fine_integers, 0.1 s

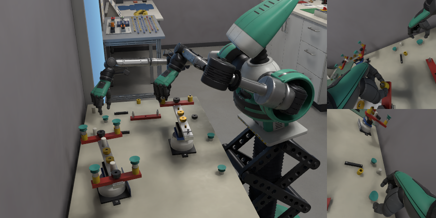R 685 -305 68, 0 0 -100, 64 77 0, 31, tips 15 15 124, 15 78 125, 6 44 74, -10 40 66, -21 39 59. L 447 -119 168, 0 1 -100, -94 -34 -1, 7, tips 16 -30 124, 16 -59 125, 6 -45 63, -10 -43 56, -22 -42 51. Base. Camera 788 1196 786, -23 -87 -44, -96 27 -3
68498,-30452,6774,10684,29509,52,3097,1534,1506,12418,1503,7837,12535,589,4371,7430,-1007,4042,6600,-2133,3916,5950,44685,-11899,16824,-25684,17949,42,749,1593,-2962,12371,1571,-5887,12505,640,-4535,6268,-1047,-4251,5601,-2208,-4183,5075,0,0,0

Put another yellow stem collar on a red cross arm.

68524,-30462,4925,10686,29513,52,2415,1534,2006,12418,1503,7337,12535,589,4376,7445,-1010,4049,6592,-2107,3926,5955,44716,-11911,16884,-25684,17943,45,0,1593,-3162,12271,1571,-5687,12405,635,-4547,6277,-1068,-4271,5588,-2166,-4184,5060,14,-10,-3
